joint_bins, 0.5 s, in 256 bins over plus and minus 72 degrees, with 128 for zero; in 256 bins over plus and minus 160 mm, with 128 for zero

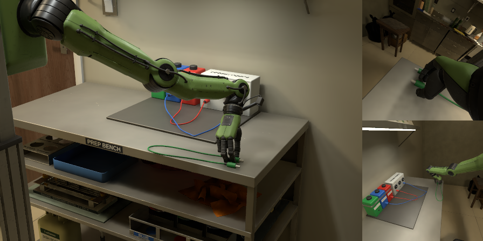R joints 43 34 29 -105 150, 411 -556 16, 3 -15 -99, -100 -3 -2, 27, tips 15 26 124, 24 68 125, 6 67 125, -10 40 66. Torso joints 734. Base. Camera -844 -1140 654, 80 50 -35, 53 -85 0

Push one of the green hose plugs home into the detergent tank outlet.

128 128 129 127 128 44 128 132 128 128 121 128 128 124 128 128 128 128 127 128 128 128
